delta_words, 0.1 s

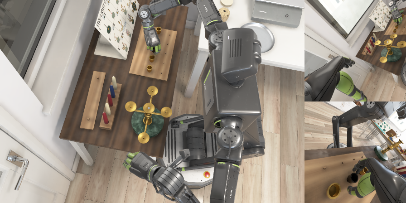R 78 1402 964, -1 100 0, 43 0 -90, 46, tips 15 15 125, 24 77 125, 6 76 125, -10 40 66, -21 39 59. L 23 1048 210, 0 100 0, 76 0 -65, 96, tips 15 12 123, 21 -106 124, 4 -106 125, -13 -107 122, -28 -104 102. Base. Camera 1448, 4 91 41, 100 -5 0

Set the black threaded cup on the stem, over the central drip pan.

R right 0 close 23t500512500i500488500m500488500r500500500l500500500 L right 0 B500500500
